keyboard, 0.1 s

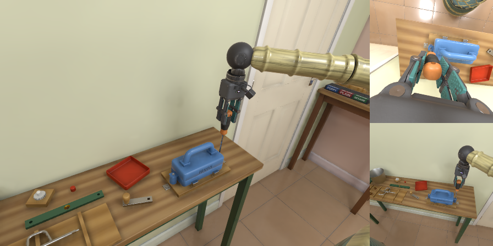R 189 411 713, -2 100 0, -90 -1 -43, 33. Base. Camera 1514, 4 53 84, 100 -7 0

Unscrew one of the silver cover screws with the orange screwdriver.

> q9 x33
